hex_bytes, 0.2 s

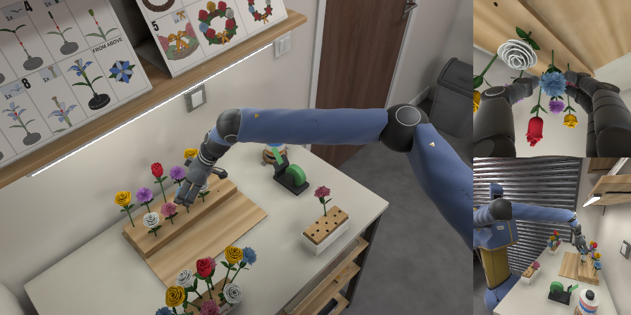R -229 1002 827, -50 87 3, -14 -5 -99, 45, tips 0 -35 176, 15 31 178, -15 35 178. Base. Camera 1156, -4 72 70, 100 6 0

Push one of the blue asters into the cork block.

7E08067CC800800800CCC800800800800800800800800800800800800
